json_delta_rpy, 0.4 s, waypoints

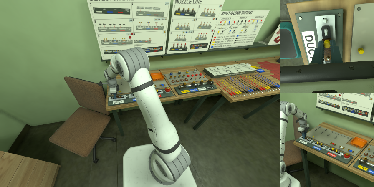R 571 268 31, 0 4 -100, 100 5 0, 13. Camera 3 139 627, 69 -11 -72, -15 -99 0

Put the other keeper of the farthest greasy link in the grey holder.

{"arm": {"position": {"x": 0.5, "y": -3.6, "z": 1.5}, "rotation": {"roll": 13.2, "pitch": 0.3, "yaw": 0.0}, "grip": 0.00}}
